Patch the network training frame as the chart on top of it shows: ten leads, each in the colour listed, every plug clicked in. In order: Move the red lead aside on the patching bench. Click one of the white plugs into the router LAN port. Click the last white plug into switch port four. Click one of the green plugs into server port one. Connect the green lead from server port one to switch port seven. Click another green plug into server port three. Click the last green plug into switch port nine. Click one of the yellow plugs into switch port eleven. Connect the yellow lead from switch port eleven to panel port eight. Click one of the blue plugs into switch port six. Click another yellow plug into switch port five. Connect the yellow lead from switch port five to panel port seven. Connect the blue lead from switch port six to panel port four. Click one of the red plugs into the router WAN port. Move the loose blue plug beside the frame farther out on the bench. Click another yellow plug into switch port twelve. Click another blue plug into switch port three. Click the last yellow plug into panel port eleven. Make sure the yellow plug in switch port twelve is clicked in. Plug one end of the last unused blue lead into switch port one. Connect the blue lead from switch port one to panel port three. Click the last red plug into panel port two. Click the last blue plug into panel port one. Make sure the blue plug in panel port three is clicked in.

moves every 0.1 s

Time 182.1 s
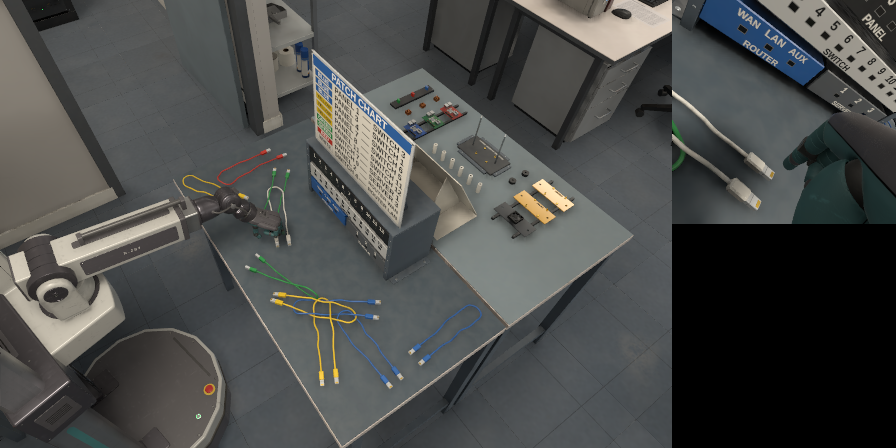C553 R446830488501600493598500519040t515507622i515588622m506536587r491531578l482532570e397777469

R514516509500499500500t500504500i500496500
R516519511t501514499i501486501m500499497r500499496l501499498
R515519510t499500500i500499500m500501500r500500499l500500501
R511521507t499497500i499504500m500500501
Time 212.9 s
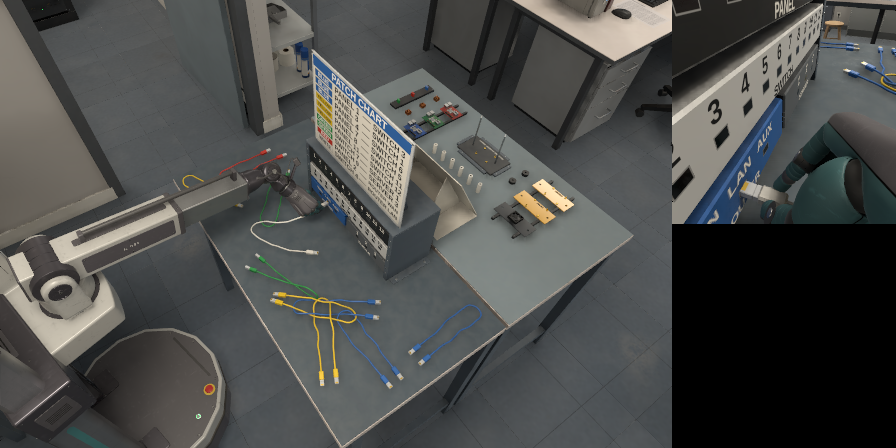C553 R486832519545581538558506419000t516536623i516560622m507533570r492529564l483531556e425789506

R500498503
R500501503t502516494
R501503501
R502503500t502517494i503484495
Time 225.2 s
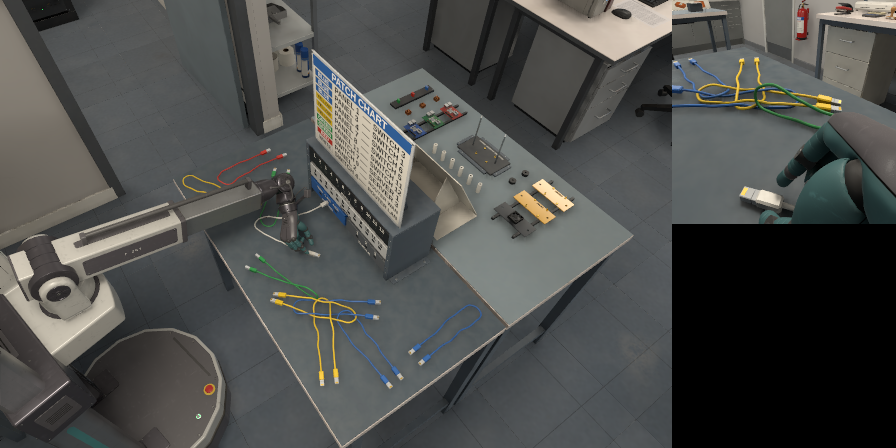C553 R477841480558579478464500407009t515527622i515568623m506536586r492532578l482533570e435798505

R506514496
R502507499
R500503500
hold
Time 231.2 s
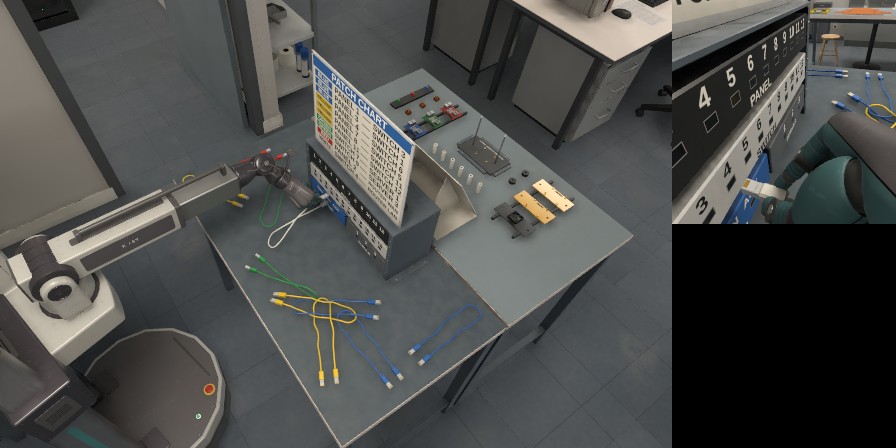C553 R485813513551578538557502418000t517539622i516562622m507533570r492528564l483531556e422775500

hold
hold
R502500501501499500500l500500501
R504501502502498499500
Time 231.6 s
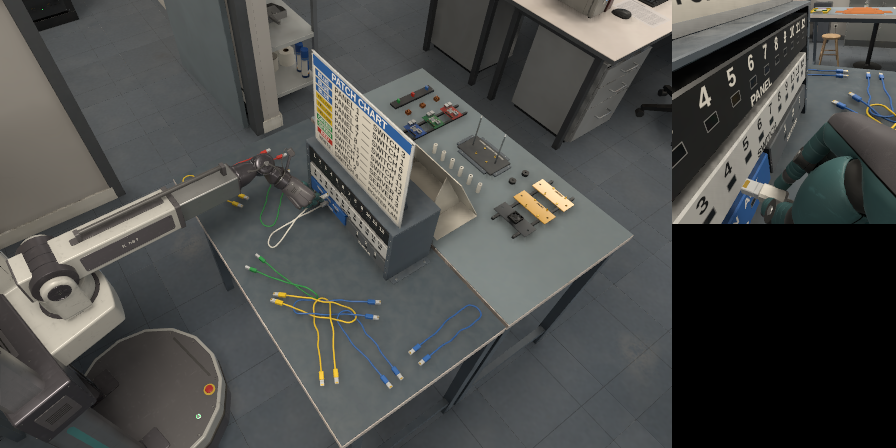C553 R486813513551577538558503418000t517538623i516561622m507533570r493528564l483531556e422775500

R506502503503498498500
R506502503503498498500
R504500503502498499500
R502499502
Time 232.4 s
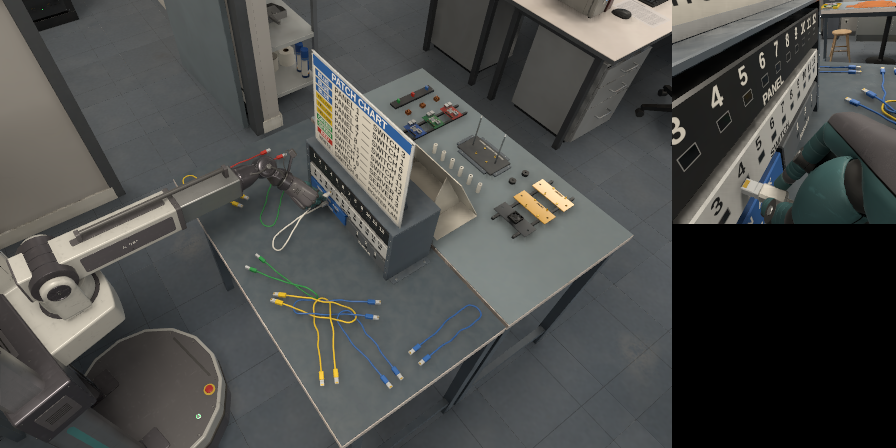C553 R488814515551574543560505420000t517538623i516561622m507533570r493528564l483531556e423777499

R503500498
R502498500
R501496502
R500497503t502515494
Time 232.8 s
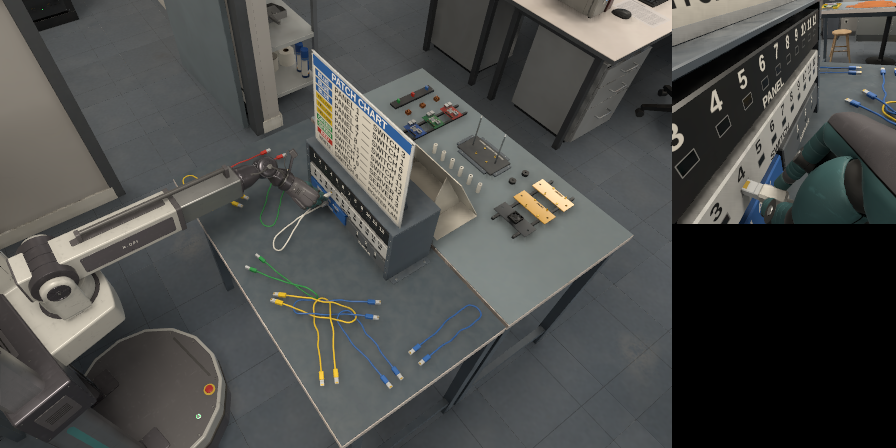C553 R489813515551574543560505420000t517538623i516561622m507533570r493528564l483531556e424776499

R500500503
R500502502
R502503501t503519492i503483495
R503503500t503522490i504480493
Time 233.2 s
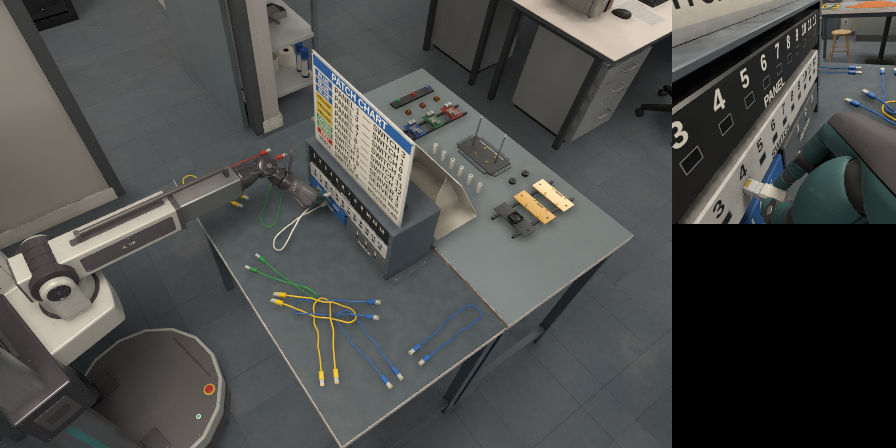C553 R489813515551574543560505420000t517538623i516561622m507533570r493528564l483531556e424776500

Rt503525488i504477492
R502499501t503527486i503474490
Rt504529484i503470487
Ri503469487
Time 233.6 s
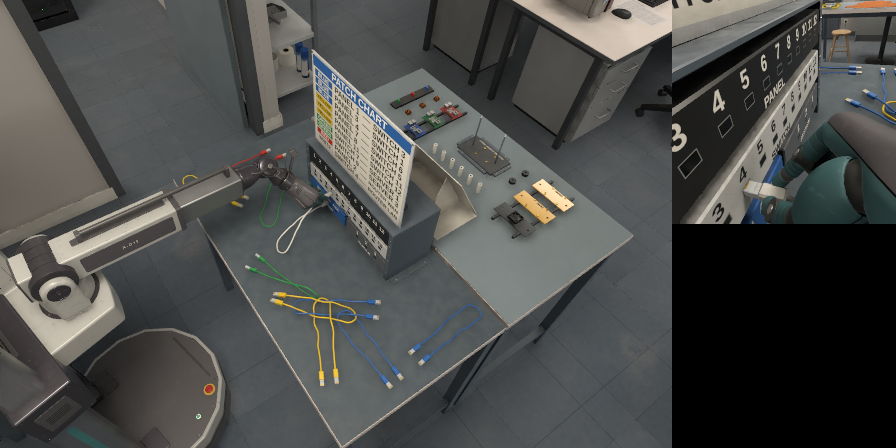C553 R489813515551574543560505420000t518539622i519562622m507533570r493528564l483531556e424776499

Rt504529485
Rt504528485i505471488
hold
R501500502500502498500t507539475i509460479
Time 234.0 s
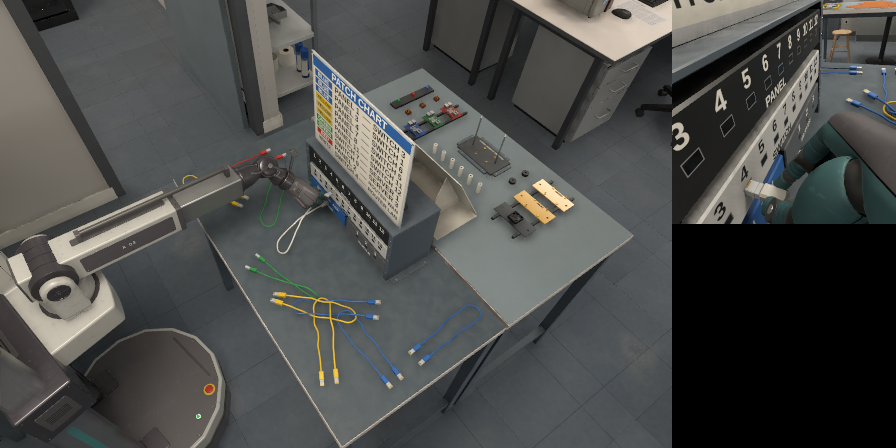C553 R489813515551574543560505420000t517539622i516561622m507533570r493528564l483531556e424776500

R501500503499505494500t507540473i509459477
R501501502503505489500t507542472i509458476
R502502500510502483500t507542473
R502503500514501480500
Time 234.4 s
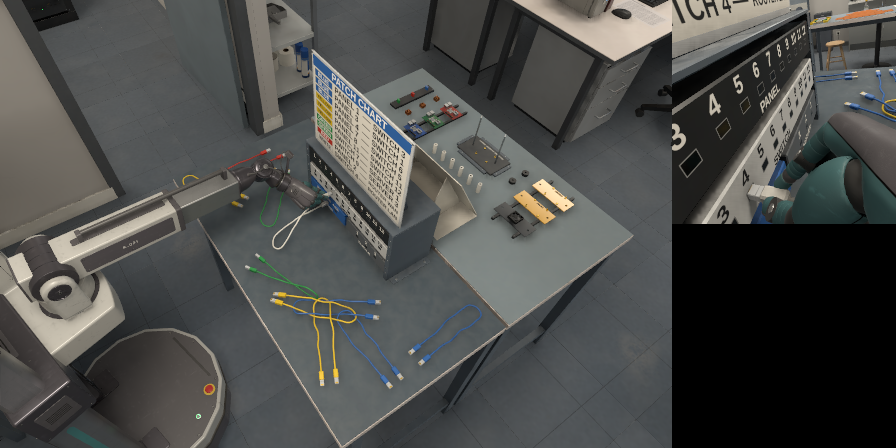C553 R489813516564563544556500417000t517539623i516561622m507533570r493528564l483531556e420783500

R501503500515501480500
R501502501511501486500t506542472i508461479
R503501502506501495500t507544470i509459478
R504499504504501500500t507542472i508460479
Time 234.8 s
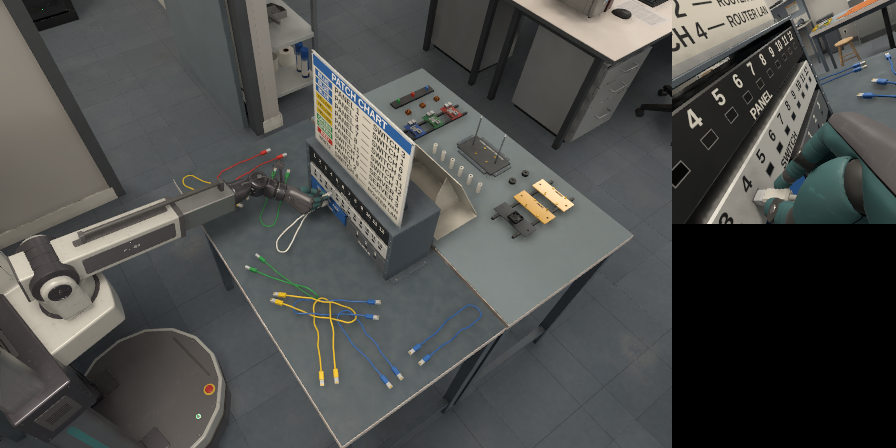C553 R490814516575542551555503417000t514539622i516561622m507533570r493528564l483531556e416791498

R504499505503502501500t508544470i509458477
R504500507503502502500
R504501508504501502500
R505501508503501502500
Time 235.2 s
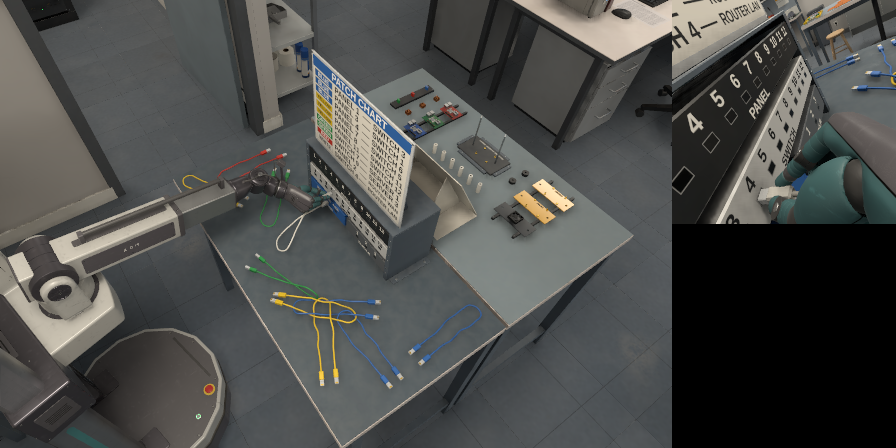C553 R490813517575541551553509415000t512543621i515564623m507533570r493528564l483531556e417790499

R507502506502501502500
R508502504502500501500
R509501503502500501500
R509500505
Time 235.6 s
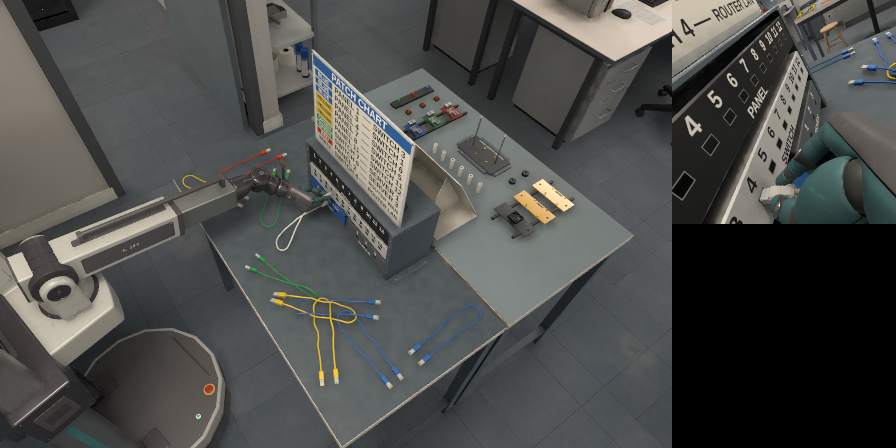C553 R490813517575541551551512415000t511544621i515565623m507533570r493528564l483531556e418789500

R508500507
R506501509t512538473i510453476
R506502510
R506503508
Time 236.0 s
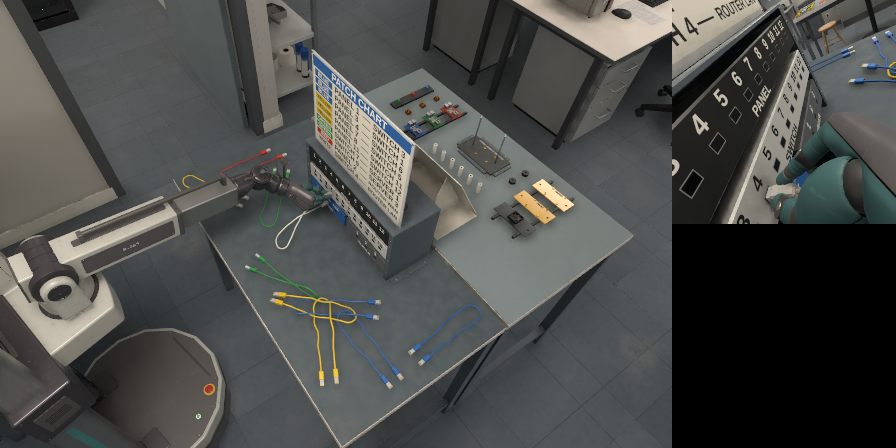C553 R491813518576541551551513415000t510545620i515567623m507533570r493528564l483531556e419789502

R505502503
hold
R505502503
hold
hold
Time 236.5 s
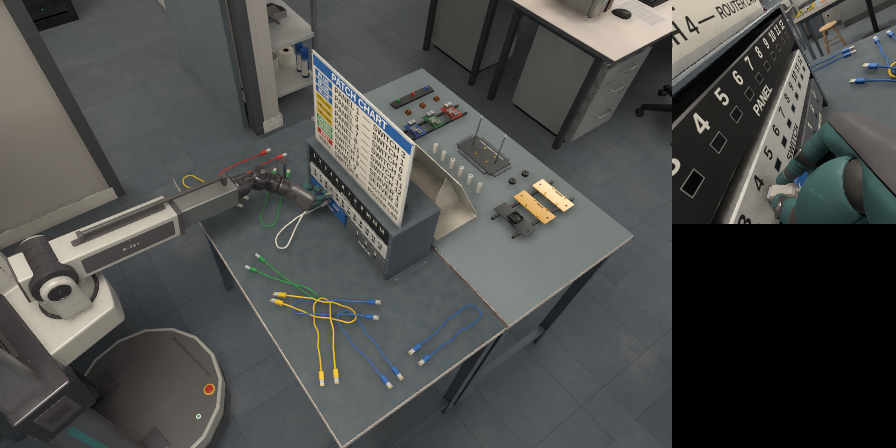C553 R491813518576541551551513415000t511545620i515567623m507533570r493528564l483531556e419789501

R505502501495496497500
R504503498491494494500
R502502497493496495500
R501501497
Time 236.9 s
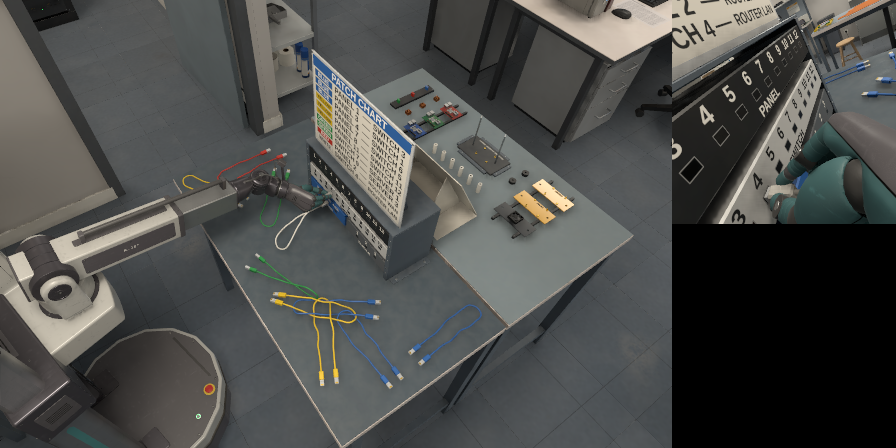C553 R491813518575541551556502417000t512544621i515566623m507533570r493528564l483531556e417792499

R501501497
hold
hold
R501500497t509534476i509456479m500500501r499500501l500500502
R500500497t505516490i505473491m500500506r499500503l500501504
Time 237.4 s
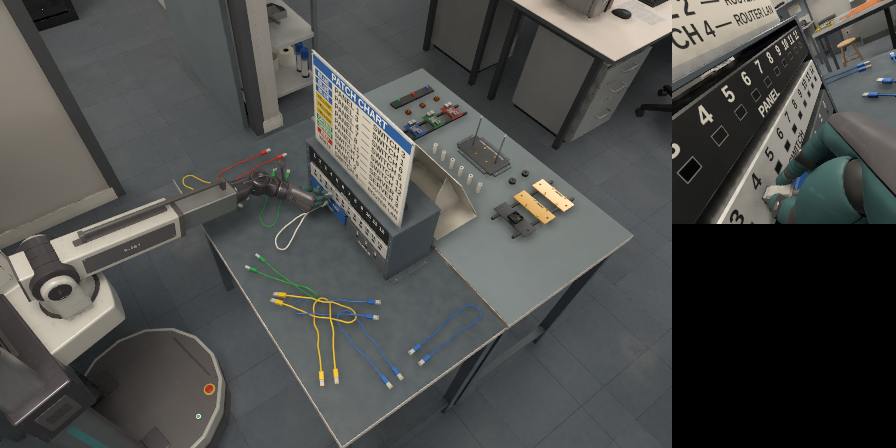C553 R491813518575541552556502417000t513543621i516565623m507533571r492528564l483531557e417792499

R500499497t503493499i501494499m499502512r499501508l500501511
R499498497t501485501i498503500m499503514l500500508
R498497498t501486501i497505500l500501507
R495496497t501489501i498506500m500502506r500501503l500501505
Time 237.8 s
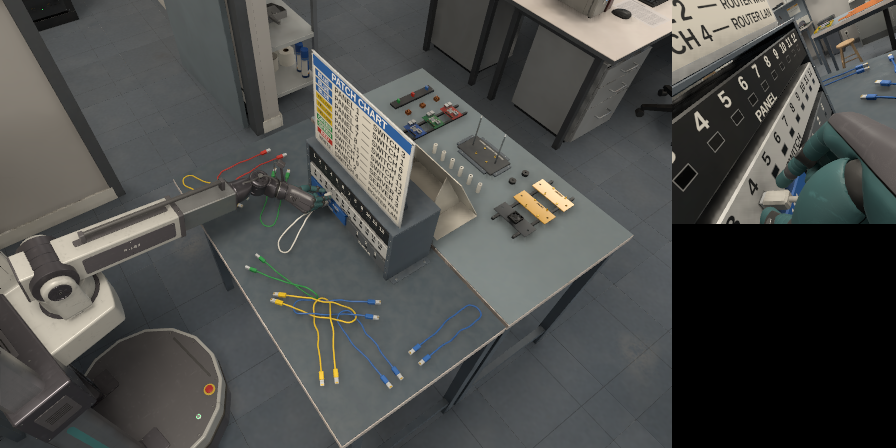C553 R490813516575541551556502417008t515528622i515567623m506536585r492530573l482532566e417791498

R488491494500499500500t500496500i499502500r500501503l500501506
R480489494498496501500t500501500m500500501r500501503l500501504
R470499507494489504500i500499500r500501503
R464512522491482506500t500501500l500500502
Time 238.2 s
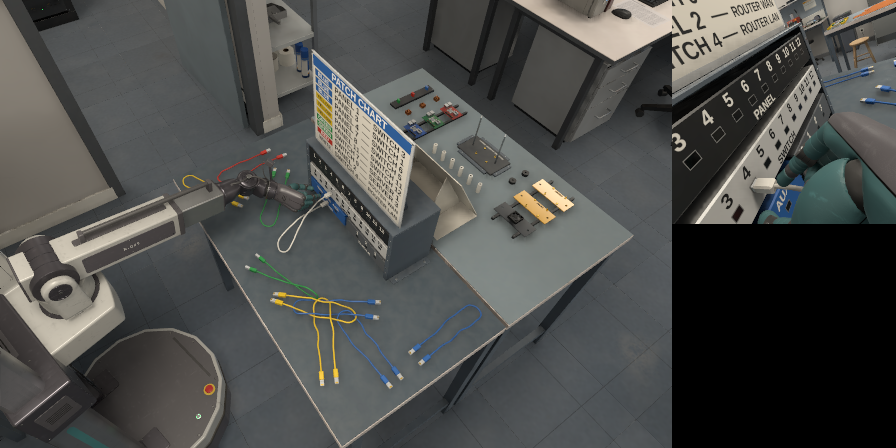C553 R479811518567547557565499424010t515527622i515568623m506536587r492531578l482532570e408788494

R464520532489478507500
R467523536488476507500
R469523538488475507500
R470523539488475508500
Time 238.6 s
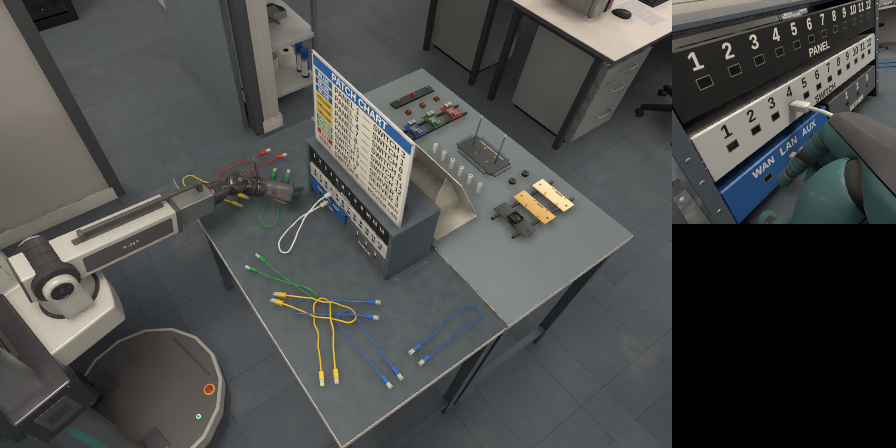C553 R465820532544561566585495448009t515527622i515567623m506536587r492531579l481532571e400790495

R469523539488475508500
R470523539488476508500
R474522535489479507500
R479519528492482505500
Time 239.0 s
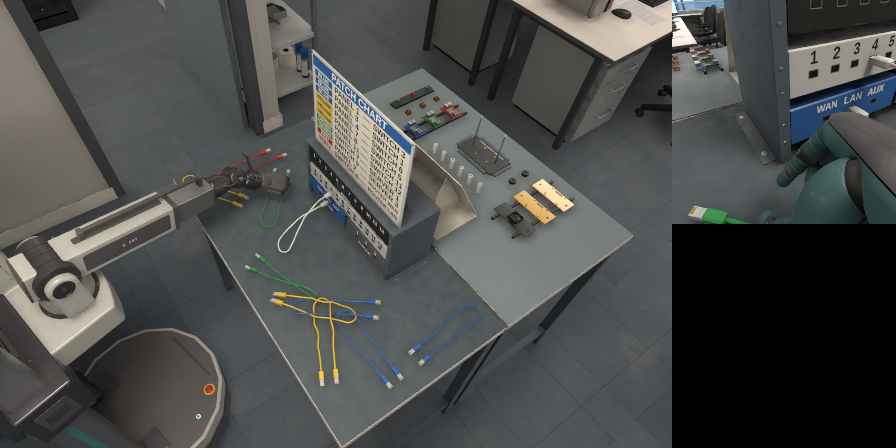C553 R450831549512577563598498482009t515527622i515567623m506536587r492531579l481532571e398791502

R488512515496489503500
R497504505
hold
R501500500
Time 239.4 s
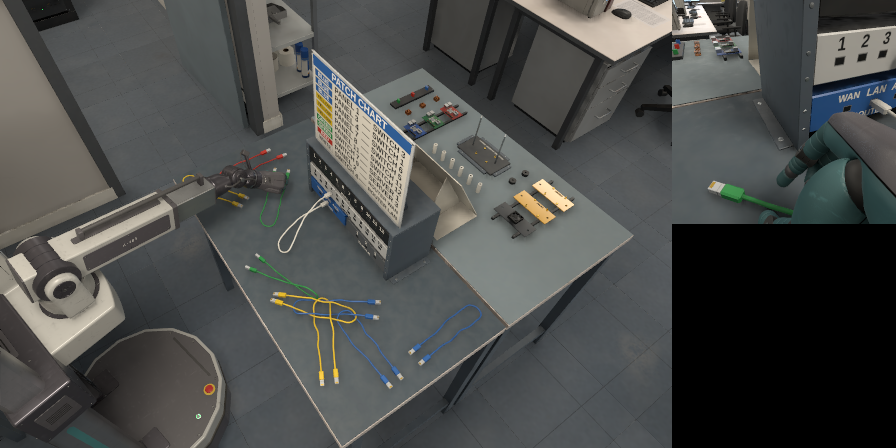C553 R448833552507578562599500489009t515527622i515567623m506536587r492531579l481532571e399792504

R501501501
R504504508
R506508516
R507509520499501500500
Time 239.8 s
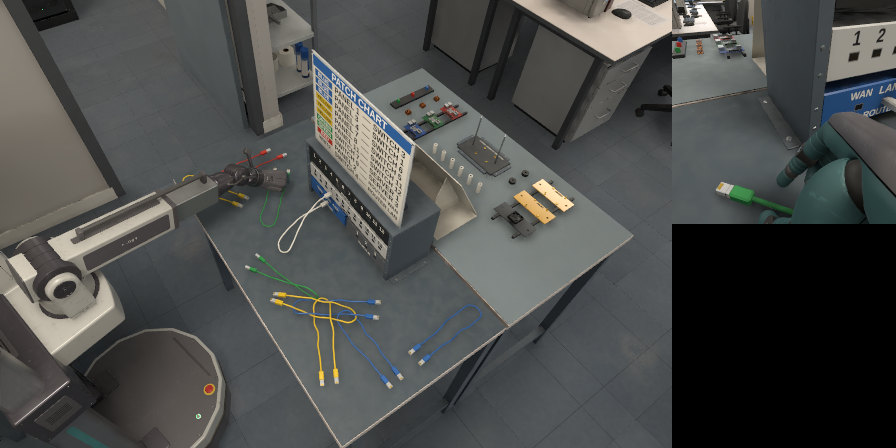C553 R449835557507579561599500489009t515527622i515567623m506536587r492531579l481532571e400793507

R508509519
R508509518500501500500
R507510518
R505514515
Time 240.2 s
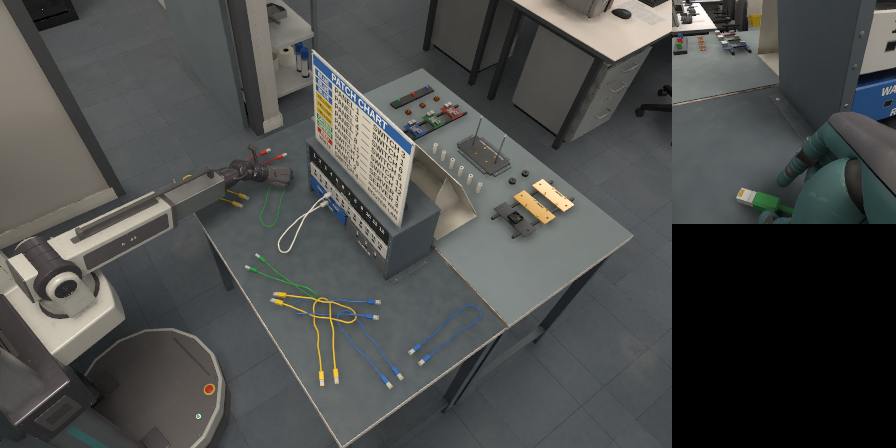C553 R452840565508579561599500487009t515527622i515567623m506536587r492531579l481532571e403797516

R503517510
R502513504
R501507500
hold
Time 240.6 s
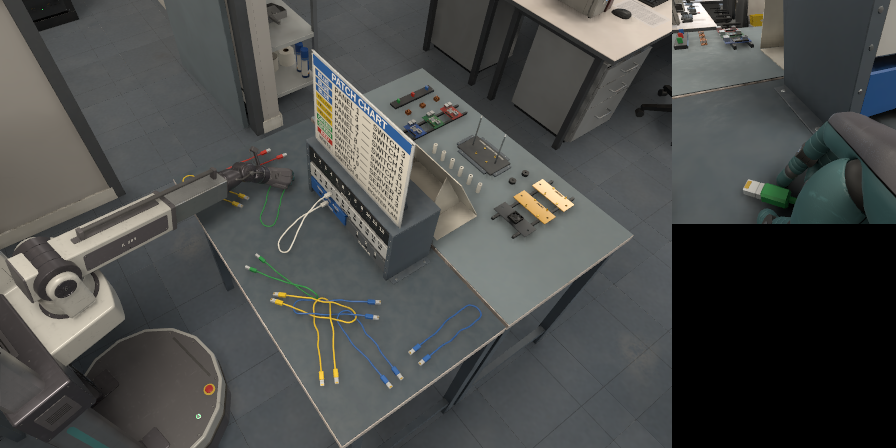C553 R452844566508579561599500488009t517528622i515568623m506536587r492531579l481532571e404801518

R501503500t498503500i500499500r500500499
Rt500517494i502484496m500499497r500499496l501500497
Rt502530487i505470490m500498496l502499496
Rt503531485i506469488m500498496r500499496
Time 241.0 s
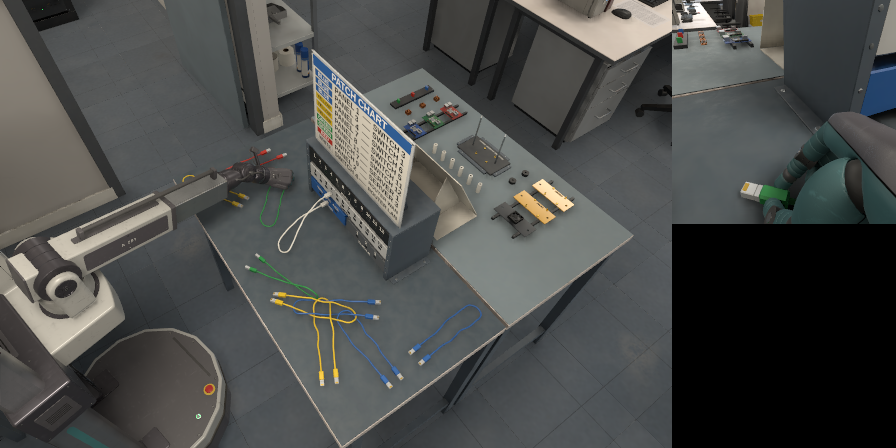C553 R453844566508579561599500487000t517537619i516560621m506535584r492531575l482531568e404802518

Rt502521490i504477491m500498496r500499496l502500496
Rt502520491m500498496r500499496l502500496
R501503500m500499496r500499496l501499496
R501503500m501499496r500499496l501499496
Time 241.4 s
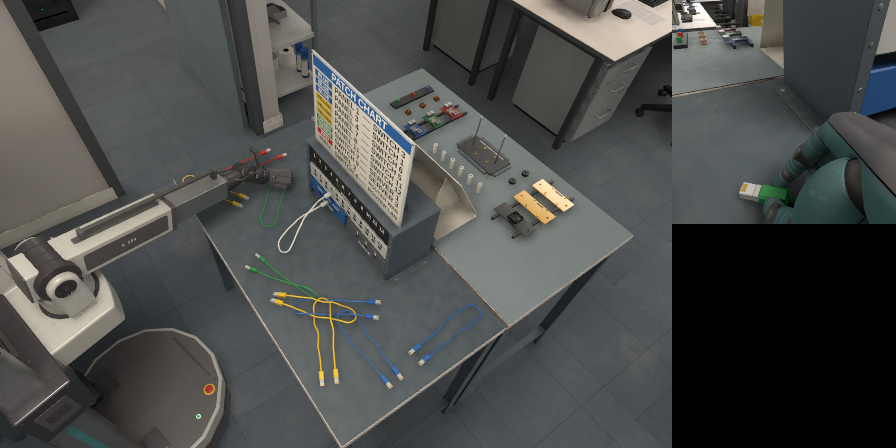C553 R452844566508579561599500487000t517537619i518560622m506533579r492529572l483530563e404802518

R501498501m501499496r500499496l501499496
R501491501m500499496r500499496
R501482500t502517493i502480493m500499496r500499496l500500498
R501477499t501508497i500489497m500499496r500499496l500501498
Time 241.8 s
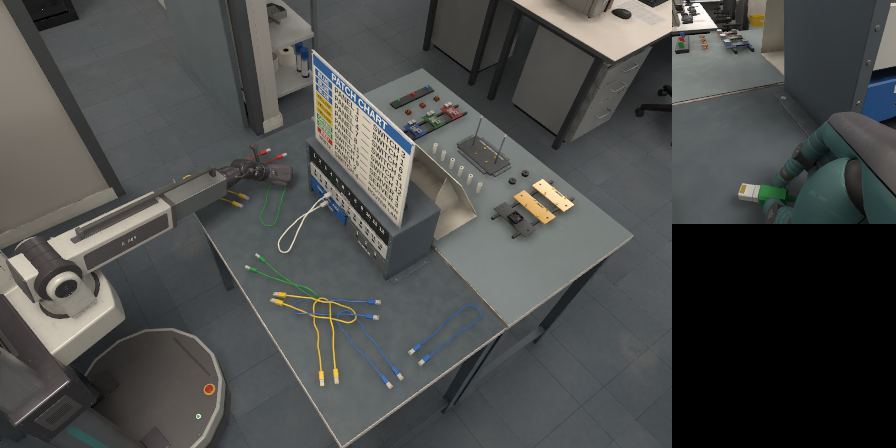C553 R453839566508579561599500487000t516537619i521560622m507532574r492528567l483530559e404798518

R501479500t501504499i498494498m500500496r500500496
R501484500l500501499
R500491500t502509498i500490498m500501498
Rr499501498
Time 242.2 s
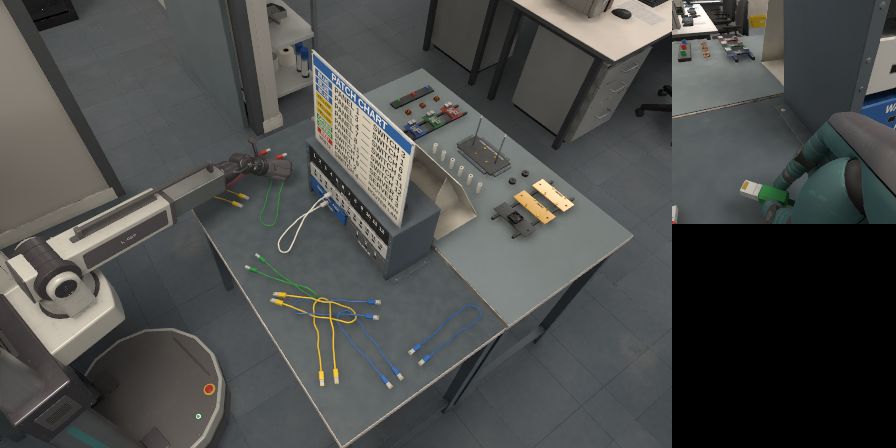C553 R452833566508579561599500487000t517536620i516561622m507532570r492528565l483531557e404792518

R501500500t501510497
Rt501513496i502486496
R501498498500501500500t501515495
R501489486500503501500
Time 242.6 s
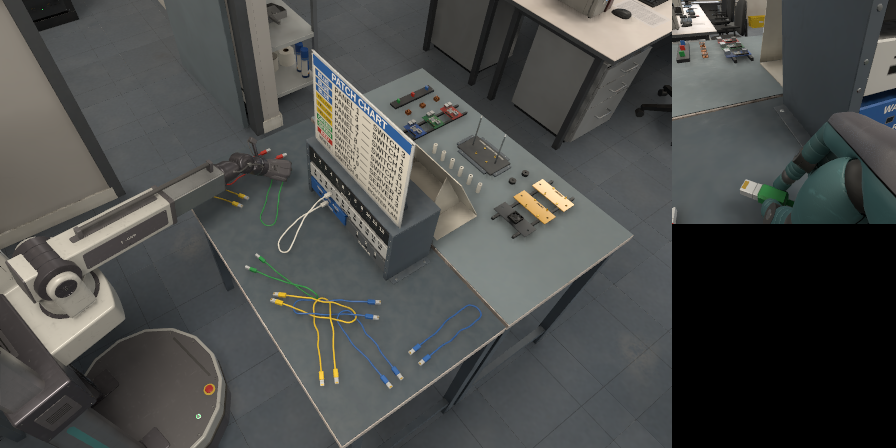C553 R453833565509579561599500486000t517536621i516560622m507532570r492529564l483531557e404792518

R501478472500505501500
R501469461499507501500
R500465456499508500500t501515494i502484495
R500463454499509500500t502518493i503481494
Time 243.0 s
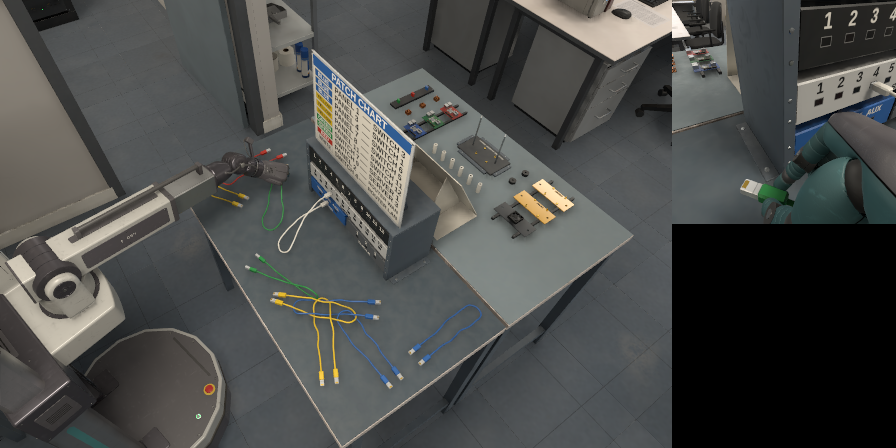C553 R453819548514579559597500476000t517537621i516560622m507532570r492529564l483531557e401781506

R500462453499509501500t502521491i504478492
R500463453499509501500t502524489i504475491
R500463454499509500500t503526487i504472488
R500463454499509500500t504528485i503469486
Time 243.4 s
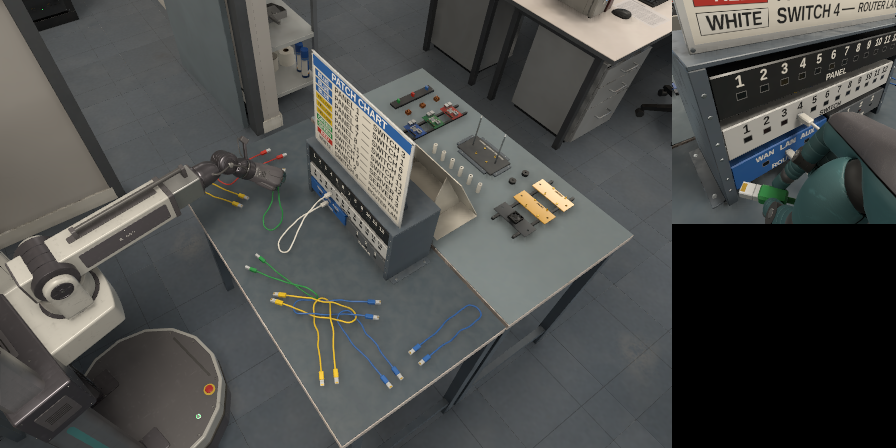C553 R453802527522580556593501463000t516537621i516560622m507532570r492529564l483531557e396767492

R500463453499509501500
R500464453499509501500t505529485
R502467453499509500500i506471488
R509480450499510500500
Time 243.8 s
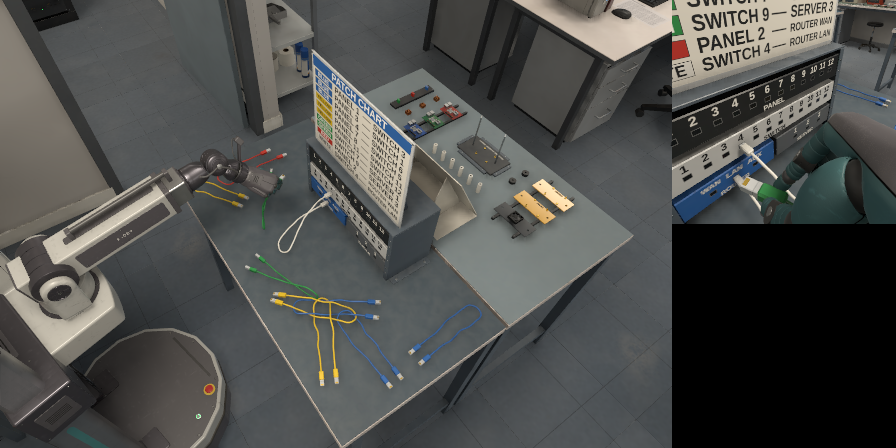C553 R453787506528580552587501451000t518537621i516560622m507532570r492529564l483531557e393754478

R517494448499511500500
R524507449498511500500
R528516450498510500500
R529519451499509500500
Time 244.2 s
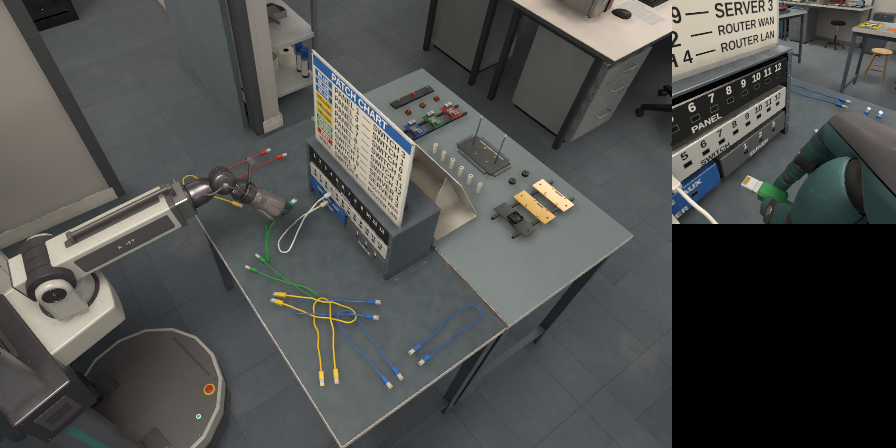C553 R462790486535581547580501439000t518538621i516560622m507532570r492529564l483531557e399755465

R528520451499510500500
R528520451498510500500
R527522452498509500500
R527526456499510499500t502529484i506470487
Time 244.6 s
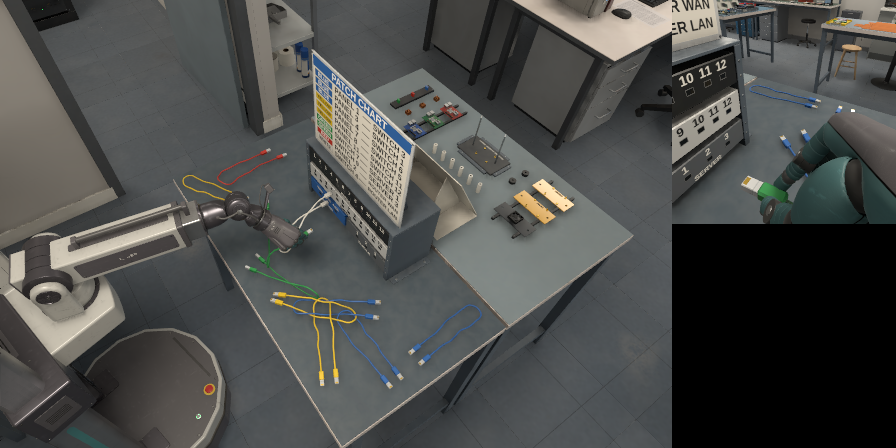C553 R475800461542582540569500428000t519538621i516560622m507532570r492529564l483531557e408762452

R525532465499511499500
R518540492499511499500
R513546519499511499500
R520543534498508499500
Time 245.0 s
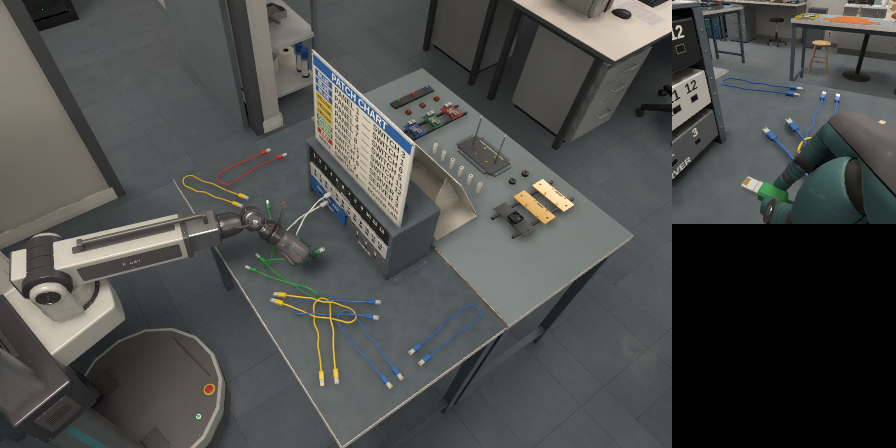C553 R483817461548581533557499418000t519538621i516560622m507532570r492529564l483531557e416776455

R531536537499505500500
R540529535t501528485
R544523532
R541518528
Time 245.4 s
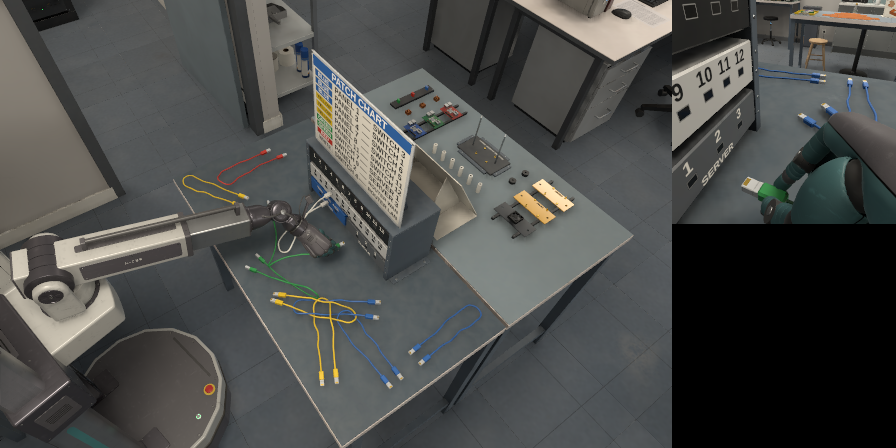C553 R501829476549581531555498416000t518538621i516560622m507532570r492529564l483531557e433787470

R533514523
R519508513
hold
Rt500526487i505473489r500500498l501500500
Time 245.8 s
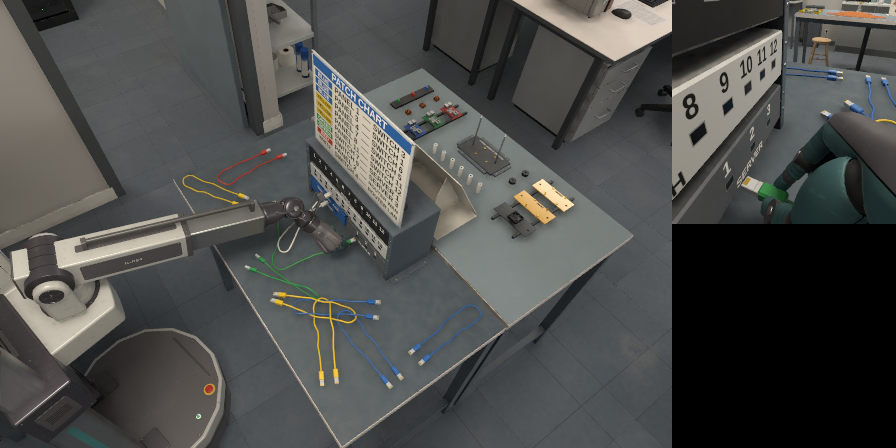C553 R507832480549581531555499416000t518538621i516560622m507532570r492529564l483531557e442791476

Rt498518492i503482494m500500499
Rt498513494i502486496
Rt499513495
R501500501500499499500
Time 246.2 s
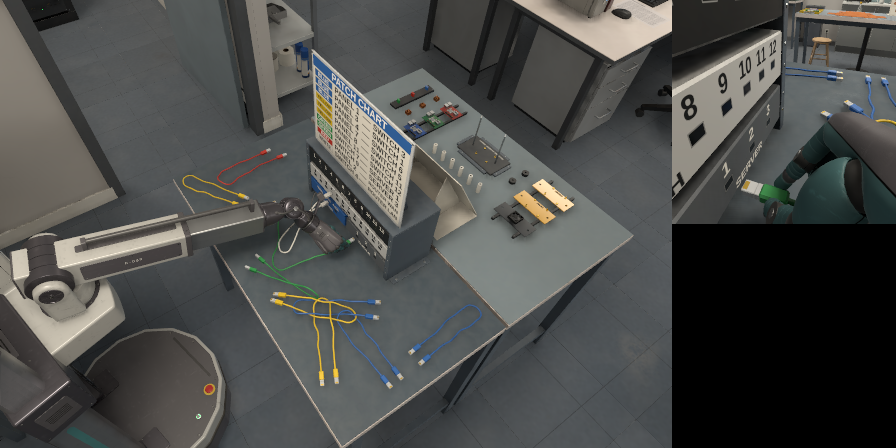C553 R507832480549581531555498417000t515537621i516561622m507532569r492529564l483531556e442791476

R502499502500493498500t501513495
R503499502501489497500
R502500501501492498500t502516493i503484495
R501500501t502519492i503481494
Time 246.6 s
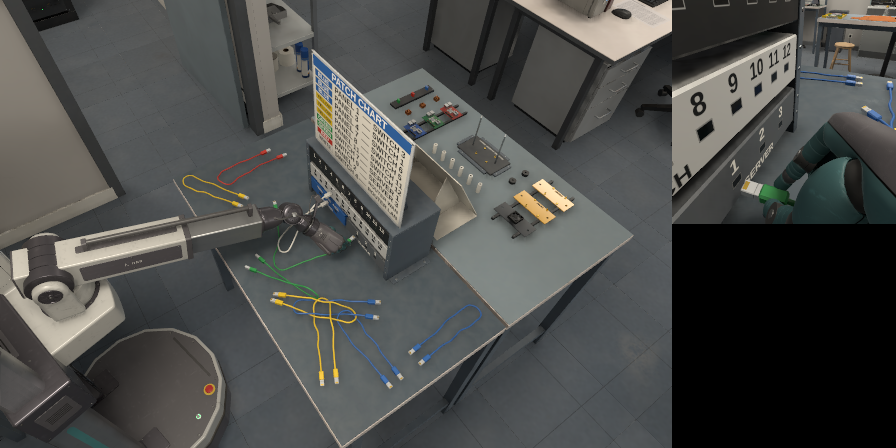C553 R508832481548580537564497423000t516537621i516561622m507532569r492529564l483531556e441792472

Rt501514494i502486496
hold
hold
Rt502514494
hold
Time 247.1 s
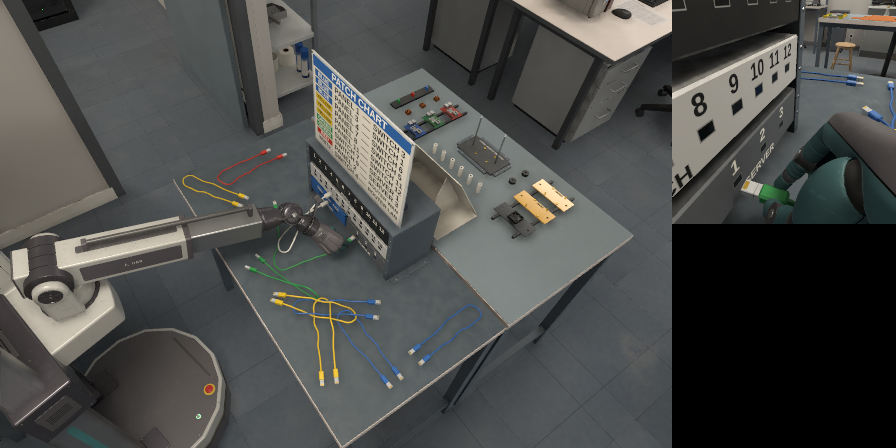C553 R508832481548579537564497423000t516537621i516561622m507532569r492529564l483531556e441791472

R502500501502503502500
R503500502504507503500
R503501503505508504500
R503501503504508504500
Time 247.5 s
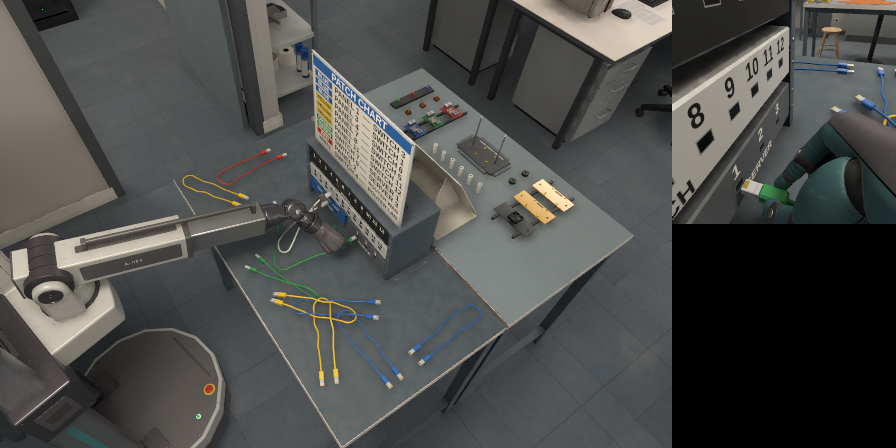C553 R509832482548579538556505418000t516537621i516561622m507532569r492529564l483531556e444790474

R503500503502505502500
R502499503
R501500502
R501502501
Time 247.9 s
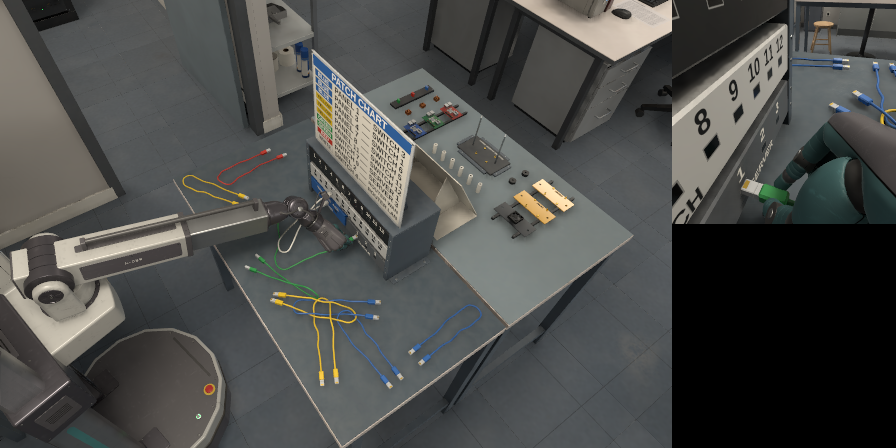C553 R510832483548580537554506416000t516537621i516561622m507532569r492529564l483531556e445789476

R502503500
R502502499
R502500499
R502497500
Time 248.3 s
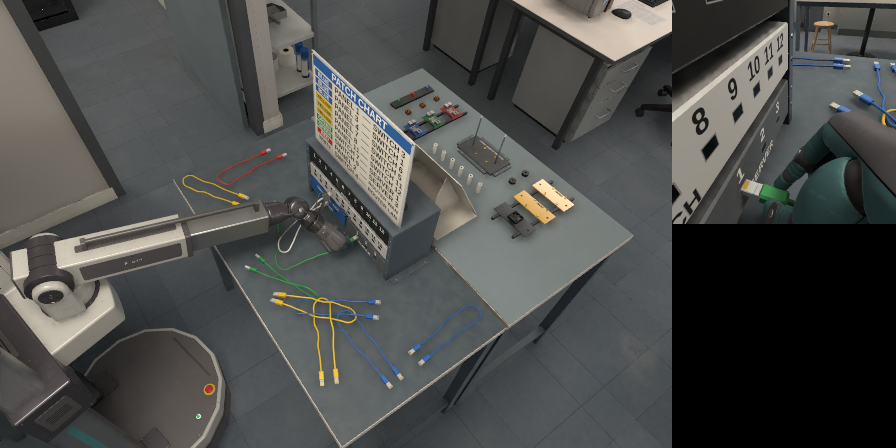C553 R510833482548580537554506416000t516537621i516561622m507532569r492529564l483531556e446790476

R501496502
R500497503t502515494
R500500503t503515494
R500503502
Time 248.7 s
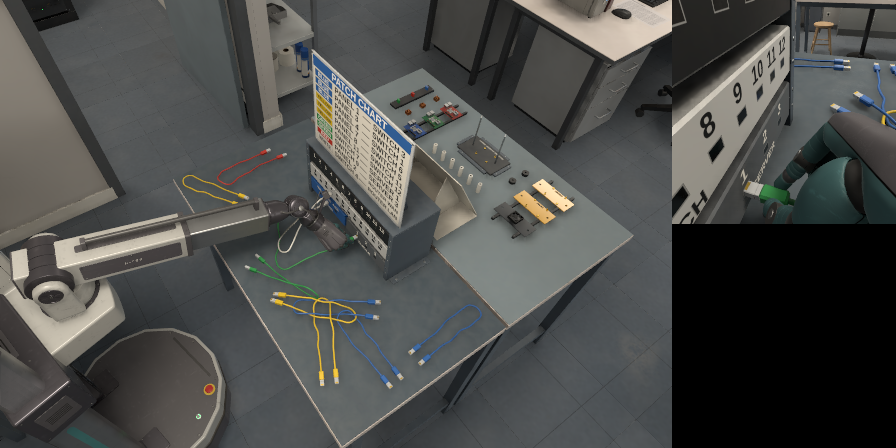C553 R510832483548580537554506416000t516537621i516561622m507532569r492529564l483531556e446789477

R502504500i502486496
R503503499
R503501500t502516493i502485496
R502499502t504520491i503482494
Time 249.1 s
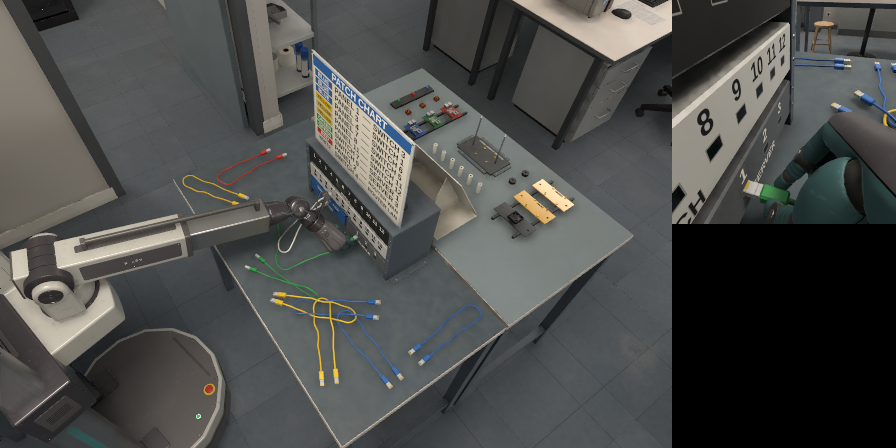C553 R511832483548580537554506416000t515538621i516561622m507532569r492529564l483531556e446790476

Rt505522490i504478493
Rt505525487i504475491m500500501
Rt505527486i504472489
Rt505529484i503469487
